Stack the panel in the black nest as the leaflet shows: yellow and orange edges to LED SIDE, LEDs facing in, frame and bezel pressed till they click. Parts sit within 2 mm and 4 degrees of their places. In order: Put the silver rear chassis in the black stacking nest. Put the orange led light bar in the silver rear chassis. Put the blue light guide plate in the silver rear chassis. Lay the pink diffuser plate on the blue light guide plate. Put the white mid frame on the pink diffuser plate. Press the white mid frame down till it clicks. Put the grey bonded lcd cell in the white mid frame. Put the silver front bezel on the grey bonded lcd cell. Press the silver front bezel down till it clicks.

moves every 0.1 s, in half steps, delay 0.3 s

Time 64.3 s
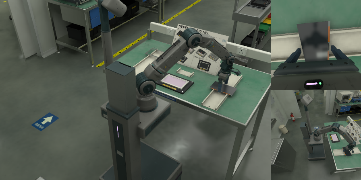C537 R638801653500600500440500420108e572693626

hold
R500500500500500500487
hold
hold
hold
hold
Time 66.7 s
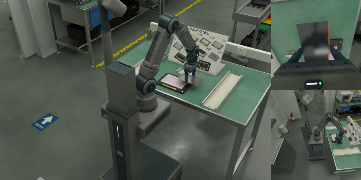C537 R578793671500600500440500420096e535669630

R446520517
R467518511
R483512506
R494506501
hold
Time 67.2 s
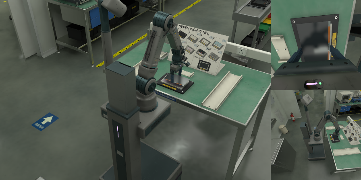C537 R558798677500600500440500420096e530668634

hold
hold
R500504500
R500506500
R500508500
R500506500
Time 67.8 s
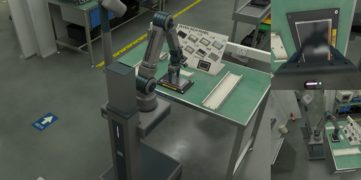C537 R556799677500600500440500420096e530669634

R500504500
hold
hold
R500498500500500500514
R500494500
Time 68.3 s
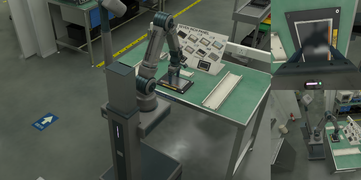C537 R556801677500600500440500420096e531669635

R500482500
R500468500
R500460500
R500460500
R502470500
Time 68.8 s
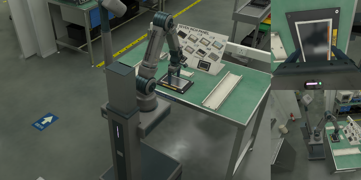C537 R556798677500600500440500420110e529668633

R502482500
R500492500
hold
hold
R500500500
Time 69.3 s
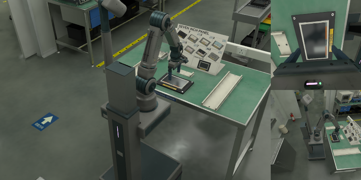C537 R556790677500600500440500420110e525665629

R500500502500500500460
R497500514500500500460
R491502527500500500460
R483502547500500500464
R479502564
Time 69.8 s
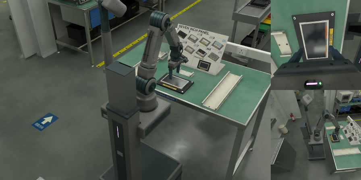C537 R556790678500600500440500420070e525666629

R473504584
R470506596
R466504601
R468504601500500498500
R468504601
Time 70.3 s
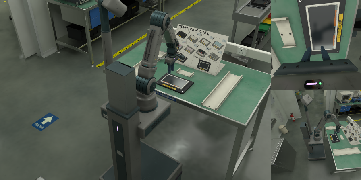C537 R549791696499600500440499420034e526670640

R466504601
R466502601e502538559
R468502601
R470504601
R466506601
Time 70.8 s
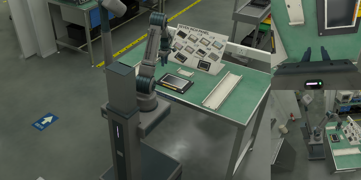C537 R539792723500600499440499420034e525679656

R466506601
R468508601
R470510597
R471512590
R474512574
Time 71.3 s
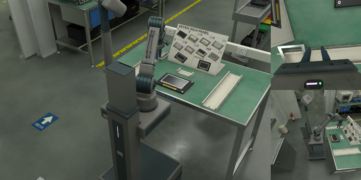C537 R530793750500600499440499420034e522693673

R480512556
R488510535
R494508519
R497504508
hold
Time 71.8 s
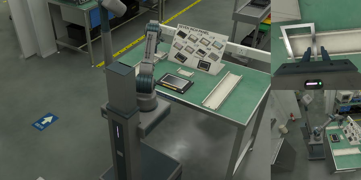C537 R524796767500600499440499420034e518708685

hold
hold
R502508496
R503516494
R502518496
R500514498
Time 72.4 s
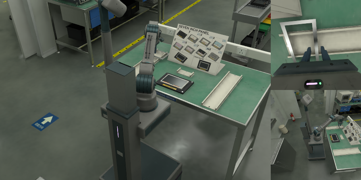C537 R523797768500600500440500420034e518709686

R500508500
R500504500
hold
hold
hold
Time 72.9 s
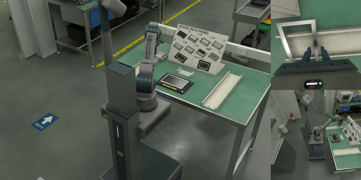C537 R523800768500600500440500420034e518710686

R500500498500500498476
hold
R500500500500500500500
hold
hold
R500500500500500500497
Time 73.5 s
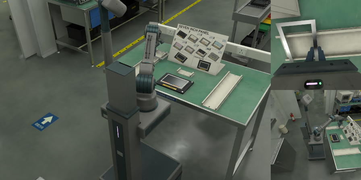C537 R523800767500600500440500420013e518710686

hold
hold
R495488493500500500497
R489474487500500500497
R475464469502500500497
R463464450500500500497
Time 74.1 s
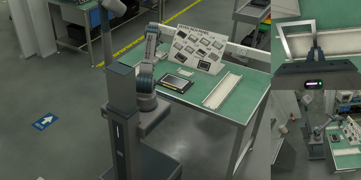C537 R523800767500600500440500420012e518709686

R455466427500500500497e487422446
R457472407500500500497
R475480393500500500497
R493486387500500500497
R513492387498500502505
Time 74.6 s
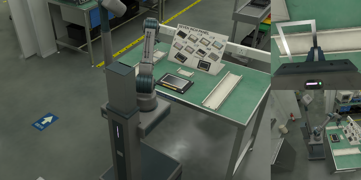C537 R514791752500600500440500420012e515692674

R527496388
R537500391
R543502394
R549502394
R551504397
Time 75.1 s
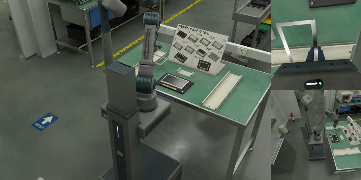C537 R518790722500600500440500420012e515675655

R550506399
R552506399
R554508399
R554512401
R552516405
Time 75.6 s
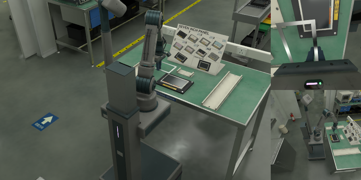C537 R533791695500600500440500420012e518667639

R547518410500500500500
R538518425
R526518446
R515516467
R508512481
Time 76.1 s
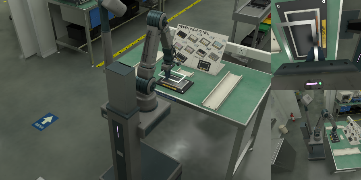C537 R546796671500600500440500420012e522665629

R503506492
hold
hold
hold
R500504500
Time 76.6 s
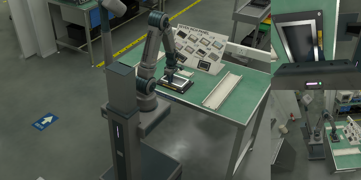C537 R549798667500600500440500420012e523665629

R500508500
R500510500
R500508500
R500506500
hold
hold
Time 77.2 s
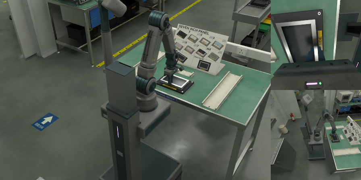C537 R549800667500600500440500420012e524666630

hold
R500498500500500500540
R500496500500500500540
R502490500500500500540
R506486505500500500540
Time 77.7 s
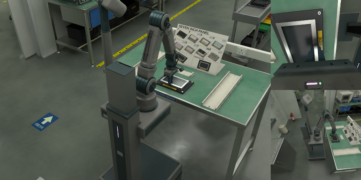C537 R549801667500600500440500420027e525666631

R518486518500500500527
R533488531e519506506
R538496538
R537504536
R524512524
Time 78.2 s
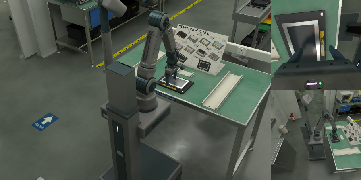C537 R552797670500600500440500420094e525666630

R513516511
R504518502
R500518500
R500518500
R500520500
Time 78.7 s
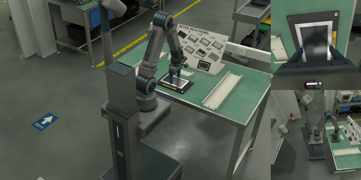C537 R558800676500600500440500420094e531669635

R500522500
R500524500
hold
hold
R500510500
